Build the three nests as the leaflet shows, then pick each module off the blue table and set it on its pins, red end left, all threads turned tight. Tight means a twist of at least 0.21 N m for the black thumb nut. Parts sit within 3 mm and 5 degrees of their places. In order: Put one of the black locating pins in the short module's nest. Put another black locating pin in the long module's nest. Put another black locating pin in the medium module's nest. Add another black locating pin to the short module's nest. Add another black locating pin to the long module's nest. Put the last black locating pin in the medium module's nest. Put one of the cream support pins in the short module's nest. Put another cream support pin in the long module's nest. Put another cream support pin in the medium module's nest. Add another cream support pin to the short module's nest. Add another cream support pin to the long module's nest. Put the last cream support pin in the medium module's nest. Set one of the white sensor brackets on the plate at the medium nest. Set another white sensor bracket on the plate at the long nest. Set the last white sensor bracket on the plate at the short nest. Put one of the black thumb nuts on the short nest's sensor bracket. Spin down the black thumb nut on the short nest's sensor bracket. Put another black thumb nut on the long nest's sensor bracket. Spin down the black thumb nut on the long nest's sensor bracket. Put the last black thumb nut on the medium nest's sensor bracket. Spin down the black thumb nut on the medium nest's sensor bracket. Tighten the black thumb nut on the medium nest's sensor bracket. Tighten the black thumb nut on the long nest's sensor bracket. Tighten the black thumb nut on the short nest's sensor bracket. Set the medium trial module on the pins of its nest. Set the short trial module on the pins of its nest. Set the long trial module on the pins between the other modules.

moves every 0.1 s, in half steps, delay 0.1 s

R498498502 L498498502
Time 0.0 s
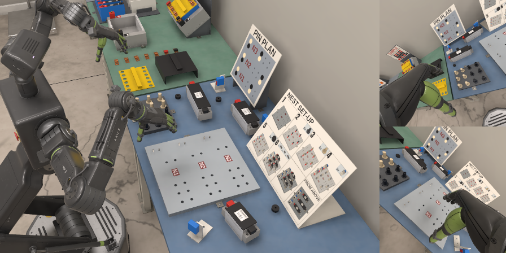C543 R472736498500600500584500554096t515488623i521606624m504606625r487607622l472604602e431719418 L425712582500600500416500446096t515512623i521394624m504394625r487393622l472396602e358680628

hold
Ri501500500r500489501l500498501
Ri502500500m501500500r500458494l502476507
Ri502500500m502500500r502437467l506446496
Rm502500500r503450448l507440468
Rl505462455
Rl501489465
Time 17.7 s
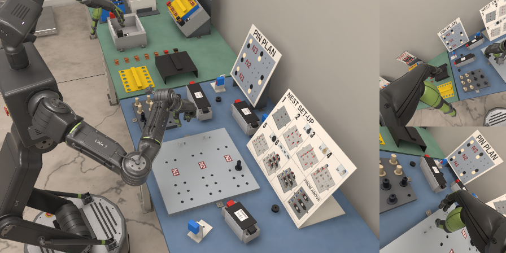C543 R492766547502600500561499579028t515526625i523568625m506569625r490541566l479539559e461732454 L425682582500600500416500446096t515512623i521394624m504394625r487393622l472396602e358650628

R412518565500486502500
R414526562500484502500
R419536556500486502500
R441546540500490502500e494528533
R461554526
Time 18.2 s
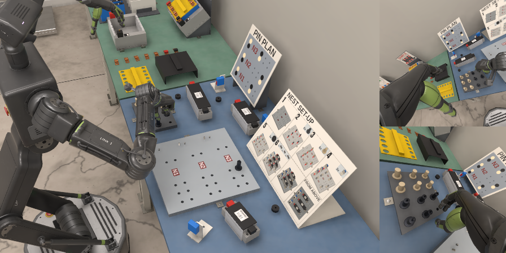C543 R469774564500600500550500586028t515526625i523568625m506569625r490541566l479539559e461741467 L425682583500600500416500446096t515512623i521394624m504394625r487393622l472396602e358650628

R482550513500498500500
R492540503500498500500
R498520498
hold
R500498500
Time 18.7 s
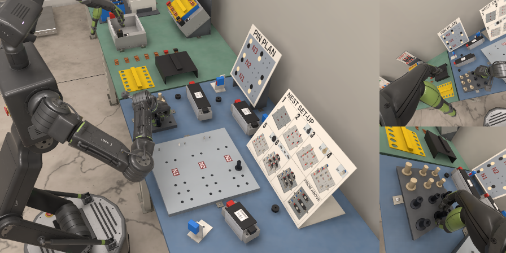C543 R466784566500600500549500587028t515526625i523568625m506569625r490541566l479539559e459746469 L425682583500600500416500446096t515512623i521394624m504394625r487393622l472396602e358650628

hold
R498498500t500506500i500495500m500495500
hold
R498498498t500506500i500495500m500495500
Rt500505500i500495500m500495500
Rt500505500i500495500m500495500
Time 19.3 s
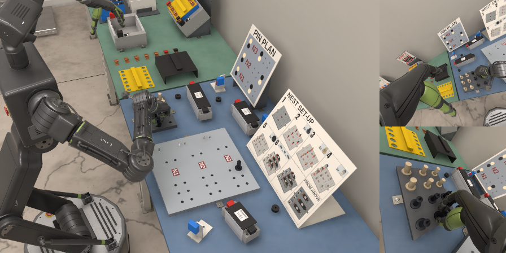C543 R466784566500600500549500587017t515532625i523563625m506563625r490541566l479539559e459746469 L425682583500600500416500446096t515512623i521394624m504394625r487393622l472396602e358650628

Rt500506500i500495500m500495500
Rt500500499i500495500m500495500
Ri500494500m500500499
Rt500505499i500499500m500498499
Rt500511498i500499499m500497499r500500498
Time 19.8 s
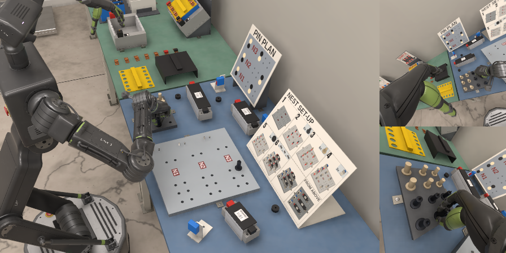C543 R466784566500600500549500587010t515532625i524556626m506559626r490541566l479539559e459746469 L425682583500600500416500446096t515512623i521394624m504394625r487393622l472396602e358650628

R498494500r500500497l500500497
R498480500t500509498
R502464498t500507498i499497499m500495498r500500497
R510454484r500500497l500501498
R522454467m500494497
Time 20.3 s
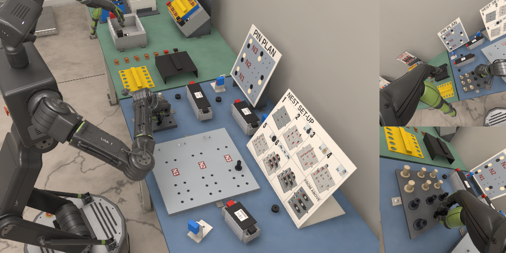C543 R467780566500600501549500587008t515535625i524557626m506560627r490540562l479540556e460745469 L425682583500600500416500446096t515512623i521394624m504394625r487393622l472396602e358650628

R539460444t500508498r500501498l500501498
R550470426t500509497r500501498
R559476415r500501498l500500498
R559482413502500502500r500501498
R559486415i499497499
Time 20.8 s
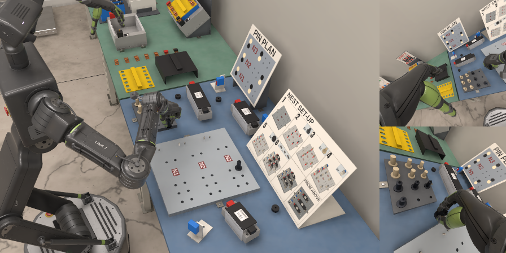C543 R480771547500600501548500588008t515535625i524557626m506560626r490542559l478541553e459735453 L425682582500600500416500446096t515512623i521394624m504394625r487393622l472396602e358650628

R561488415
R561490415
R561492413500502500500
R561494413
R561496413
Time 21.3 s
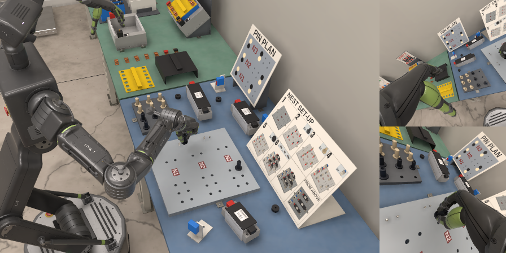C543 R497770524499600501549499587008t515535625i523557626m506560626r490542558l478541553e452725436 L425682582500600500416500446096t515512623i521394624m504394625r487393622l472396602e358650628

R560498411
R561498413
R561502413
R557506415
R559508415
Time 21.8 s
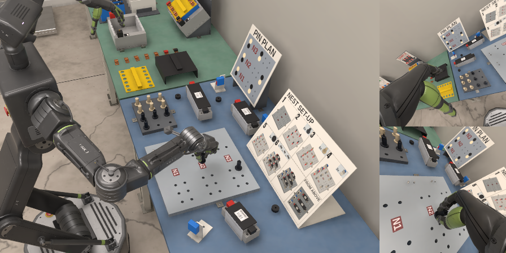C543 R515770499499600502549499587008t515535625i523557626m506560626r490542558l478541553e447719429 L425682582500600500416500446096t515512623i521394624m504394625r487393622l472396602e358650628

R557512417e507506509
R552518424e512508514
R542524438
R525528460
R510526483
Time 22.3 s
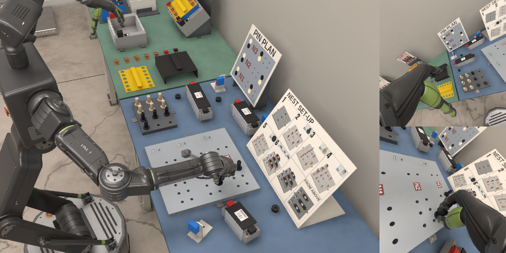C543 R529776479499600502549499587008t515535625i523557626m506560626r490542558l478541553e449721432 L425682582500600500416500446096t515512623i521394624m504394625r487393622l472396602e358650628

R501516494
hold
hold
hold
R496498501500500498500
R494500501
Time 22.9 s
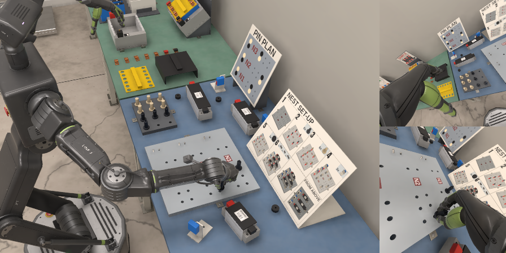C543 R530780478499600501549499587008t515535625i523557626m506560626r490542558l478541553e450723433 L425682582500600500416500446096t515512623i521394624m504394625r487393622l472396602e358650628

R494502501
R496504503
R496508503
R496512501
R498510500t501508498m500494497r499500499
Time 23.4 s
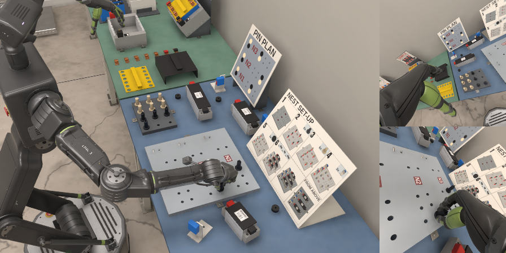C543 R529782478500600501549499587008t515535625i523557626m506560626r490542558l478541553e450723433 L425682582500600500416500446096t515512623i521394624m504394625r487393622l472396602e358650628

R498510500
R498506500500500498500
R496502501
hold
hold
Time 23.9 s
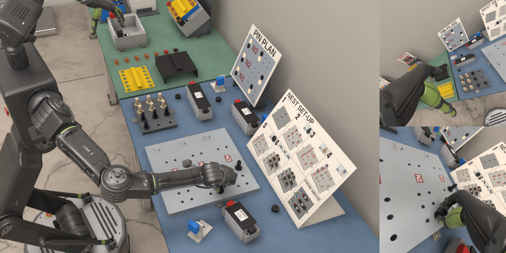C543 R530785478500600501549499587008t516535625i523557626m507559626r490542558l478541553e450724433 L425682582500600500416500446096t515512623i521394624m504394625r487393622l472396602e358650628

R498496500
hold
Rt500506498m500496498
Rt500502500i500499500m500499500
R498494500t500499500i500501500m500501500
Rt500497500i500503500m500503500
Rt500495500i500505500m500505500
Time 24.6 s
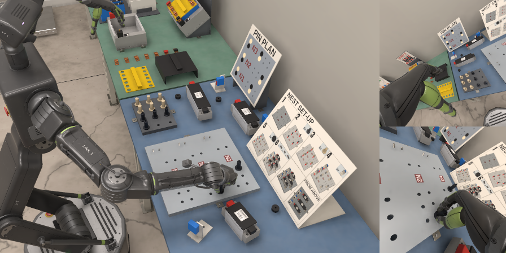C543 R530785478500600501549499587011t516533625i524558626m507560626r490542558l478541553e450724433 L425682582500600500416500446096t515512623i521394624m504394625r487393622l472396602e358650628

Rt500491499i500511499m500509499r500498503l500500502
Rt499493500i500508500m500506500r501497504
Rt499497500m500503500r500499506l501499505
R496494501t500499500r500500504
R496480501r500501503l501499504
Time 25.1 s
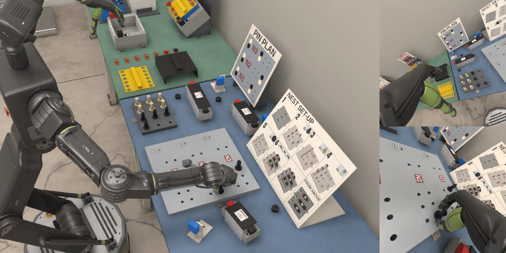C543 R530785478500600501549499587028t515525625i523568626m507568626r490540563l478540556e450724433 L425682582500600500416500446096t515512623i521394624m504394625r487393622l472396602e358650628

R494462503r500500502l500500502
R484454516r500500502
R468456533500498500500l500500501
R449462552500494500500
R435470570500494502500
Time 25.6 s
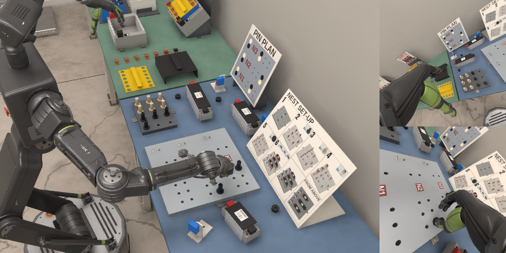C543 R525775483501600501548499588028t515525625i523568626m507568626r490540566l478539559e448720430 L425682582500600500416500446096t515512623i521394624m504394625r487393622l472396602e358650628

R428476579500494502500
R426480581502494500500
R424484581500492500500
R424486581500492502500
R426488581500492502500
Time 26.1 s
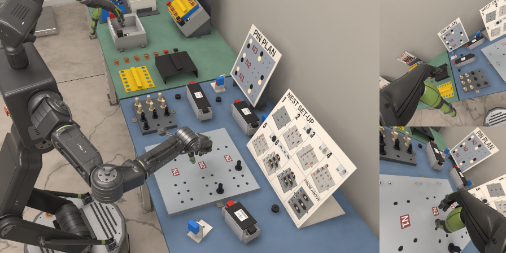C543 R505770504500600501542499591028t515525625i523568626m507568626r490540566l478539560e445716427 L425682582500600500416500446096t515512623i521394624m504394625r487393622l472396602e358650628

R426492581500494500500
R423494583500494500500
R422494581500492502500e522522529
R424496581500492502500
R425498583500492500500
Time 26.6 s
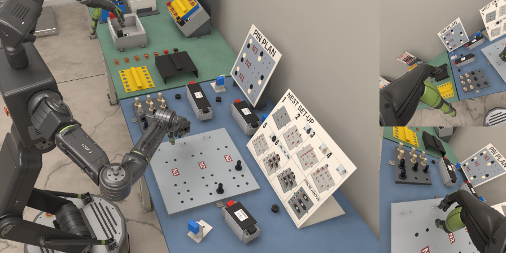C543 R485768527499600501536500593028t515525625i523568626m507568626r490540566l478539560e450722432 L425682582500600500416500446096t515512623i521394624m504394625r487393622l472396602e358650628

R425502583500492500500
R424502581500494500500
R424506579500494500500
R424510579500492500500
R430518574500492500500
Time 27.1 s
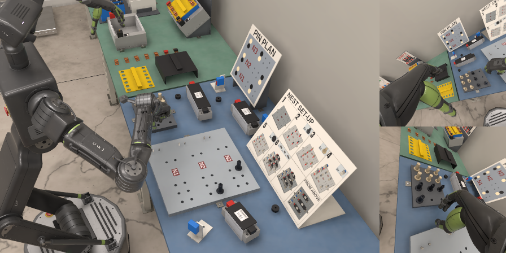C543 R465770549499600501530500596028t515525625i523568626m507568626r490540566l478539560e457733448 L425682582500600500416500446096t515512623i521394624m504394625r487393622l472396602e358650628

R438524565500494500500
R456538544
R475550524500498500500e495524519
R491548507e492516503
R498538498
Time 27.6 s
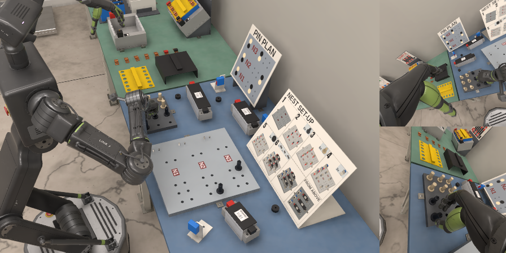C543 R453780562499600500526500597028t515525625i523568626m507568626r490540566l478539560e459744463 L425682583500600500416500446096t515512623i521394624m504394625r487393622l472396602e358650628

R498522498
hold
hold
hold
R498498498t500506500i500494500m500494500
hold
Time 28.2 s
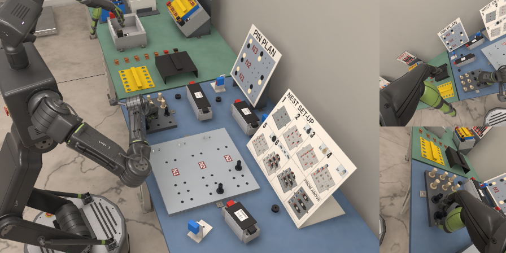C543 R454784562499600501526500597028t515525625i523568626m507568626r490540566l478539560e458746463 L425682583500600500416500446096t515512623i521394624m504394625r487393622l472396602e358650628

Rt499506500i500494500m500494500
Rt499505500i500494500m500494500
Rt500505500i500494500m500494500
Rt500506500i500494500m500494500
Rt500500499i500494499m500499499
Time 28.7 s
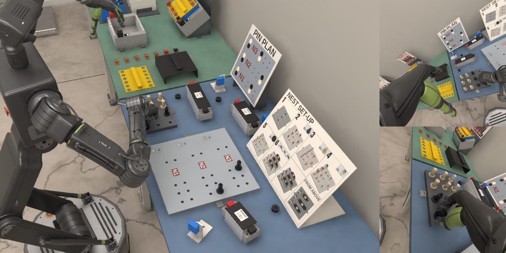C543 R453784562499600501526500597011t515533625i524558626m507559626r490540566l478539560e458746463 L425682583500600500416500446096t515512623i521394624m504394625r487393622l472396602e358650628

Rt500500499
R498500500t501508498i500498499m499495498r500500499l500500499
Rt501512497r500500497l500500497
R498488500t501510498l501500497
R498472500i499498499r500500497
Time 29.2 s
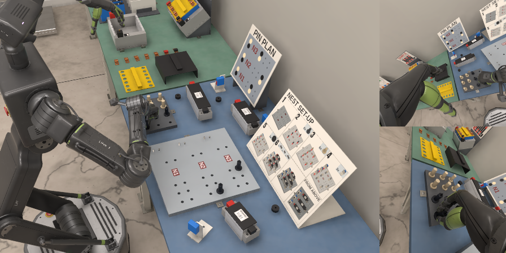C543 R454784562499600501526500597008t515534625i524556626m506558626r490540564l478539558e458746463 L425682583500600500416500446096t515512623i521394624m504394625r487393622l472396602e358650628

R503458492i499497499r500500497l501501498
R513452476t500507498m500494497
R524456454t500508498i499496499r500501498l500501498
R537462430t500509498r500501498l500500498
R547472415r500501498l500500498
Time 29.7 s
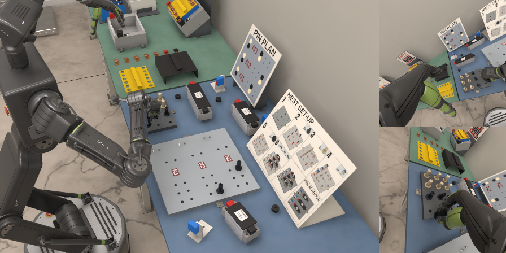C543 R458774554499600501526500597008t515534625i524556626m506558626r490541561l479541555e459740458 L425682583500600500416500446096t515512623i521394624m504394625r487393622l472396602e358650628

R550478408r500501498l500501498
R550482406
R550486408r500501498
R550490408
R550494408500502500500
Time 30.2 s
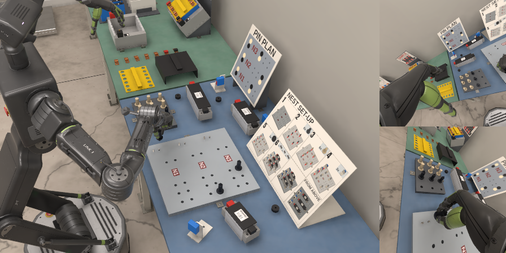C543 R472769529499600500525500597008t515534625i524555626m506558626r490542558l478541552e451724434 L425682582500600500416500446096t515512623i521394624m504394625r487393622l472396602e358650628

R552494406
R552496406
R550500406
R550502406
R550506408
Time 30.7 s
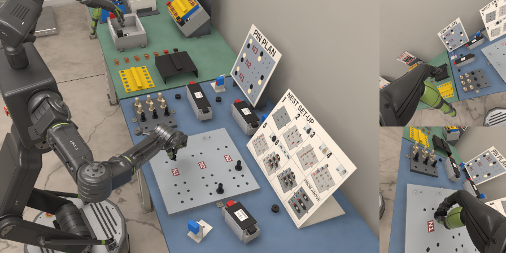C543 R486769503499600501526500597008t515534625i524555626m506558626r490542557l478541552e439707421 L425682582500600500416500446096t515512623i521394624m504394625r487393622l472396602e358650628

R548510409
R545516415
R540522422
R527528444
R512530472
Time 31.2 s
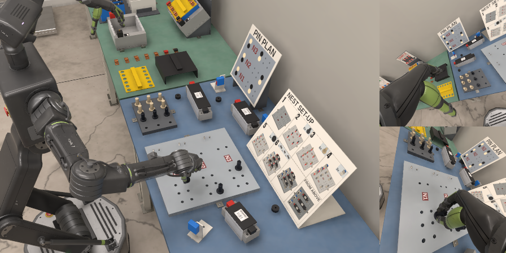C543 R499774480499600501526499597008t515534625i524555626m506558626r490542557l478541552e436702419 L425682582500600500416500446096t515512623i521394624m504394625r487393622l472396602e358650628

R503522492498500498500
R500510498
hold
R496496501t499509497
hold
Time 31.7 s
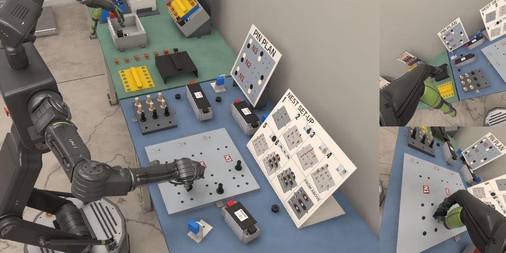C543 R501779478499600500526500597008t515534625i524555626m506558626r490542557l478541552e437704419 L425682583500600500416500446096t515512623i521394624m504394625r487393622l472396602e358650628

R496498501
R494500503
R495502505
R494504503
R496508503
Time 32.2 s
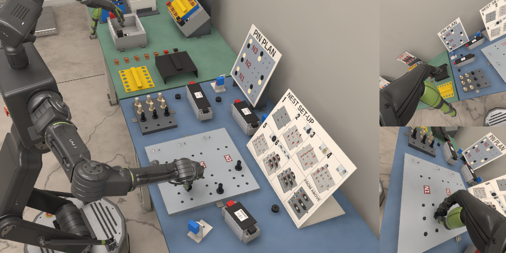C543 R500780478499600500526500597008t515534625i524555626m506558626r490542557l478541552e437704419 L425682582500600500416500446096t515512623i521394624m504394625r487393622l472396602e358650628

R498510500
R498512500
R496512501
R496508501
R498504500
